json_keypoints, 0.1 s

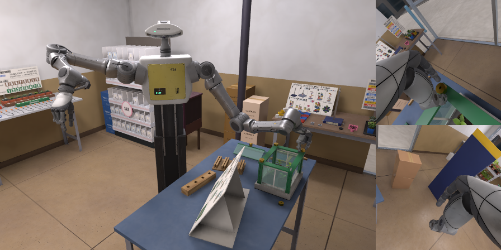R 521 -453 440, 0 0 -100, 98 -21 0, 21, tips 14 24 134, 17 77 136, 7 47 80, -11 43 71. L 404 743 188, 0 0 -100, 36 -93 0, 19, tips 15 -26 134, 16 -76 136, 7 -47 80, -11 -43 71. Base. Camera 1613 0 851, -93 7 -37, 9 100 -2
{"right": {"points": [520.6, -453.0, 560.2, 500.8, -448.9, 440.1, 541.2, -457.6, 440.3], "thumb": [14.3, 24.4, 134.1], "index": [16.8, 77.0, 135.5], "middle": [6.9, 46.8, 80.3], "ring": [-10.7, 43.4, 71.4]}, "left": {"points": [404.7, 742.8, 307.8, 411.4, 725.1, 187.7, 397.4, 761.2, 187.8], "thumb": [14.6, -26.2, 133.9], "index": [16.3, -75.7, 135.6], "middle": [6.8, -46.6, 80.1], "ring": [-10.7, -43.4, 71.1]}, "base": [0.0, 0.0, 0.000]}

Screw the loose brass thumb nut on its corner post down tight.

{"right": {"points": [520.7, -453.2, 560.1, 501.0, -449.0, 440.0, 541.2, -457.7, 440.2], "thumb": [13.9, 24.1, 134.1], "index": [16.4, 77.3, 135.5], "middle": [6.7, 46.9, 80.1]}, "left": {"points": [404.7, 742.6, 307.6, 411.2, 725.4, 187.5, 397.5, 760.7, 187.7], "thumb": [14.7, -27.7, 133.9], "index": [16.3, -73.4, 135.6], "middle": [6.7, -46.5, 79.6], "ring": [-10.7, -43.7, 70.5]}}
